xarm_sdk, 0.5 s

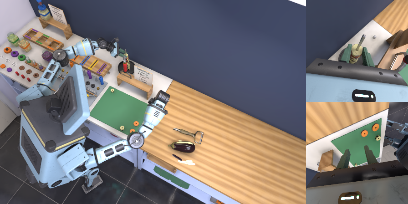R 609 -204 181, -26 26 -93, -94 -30 17, 44. L 770 289 182, 63 -46 -62, -59 -81 0, 32. Base. Camera 100 -737 1612, 35 34 -87, 77 -64 5
right.set_servo_cartesian([609.2, -204.5, 180.8, 169.4, 18.9, -75.9])
right.set_gripper_position(341)
left.set_servo_cartesian([770.2, 288.6, 182.2, 179.9, -51.3, -35.9])
left.set_gripper_position(246)
base.move(0.0, 0.0, 0.0)

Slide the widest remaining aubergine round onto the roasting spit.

right.set_servo_cartesian([610.7, -203.9, 180.4, 169.3, 18.9, -75.9])
left.set_servo_cartesian([769.5, 289.0, 182.4, 179.1, -50.0, -35.3])
left.set_gripper_position(362)
